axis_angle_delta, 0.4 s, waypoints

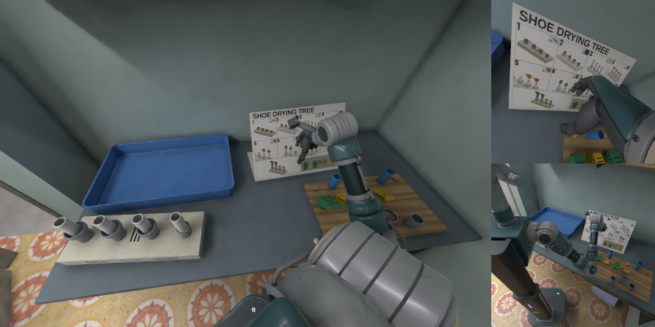R 368 -494 1014, 12 11 -99, 66 -75 0, 74, tips 15 2 124, 24 91 125, 6 91 125, -10 40 66, -22 39 60. Base. Head -37 48. Camera 114 -53 1476, 53 -40 -75, -60 -80 0

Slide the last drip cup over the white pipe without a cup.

position: -12.0 -7.1 -1.9; rotation: 0.02 0.11 -0.99 26.6; gripper: 7.4; thumb: 0.0 0.0 0.0; index: 0.0 0.0 0.0; middle: 0.0 0.0 0.0; ring: 0.0 0.1 -0.1; little: 0.0 0.1 0.0
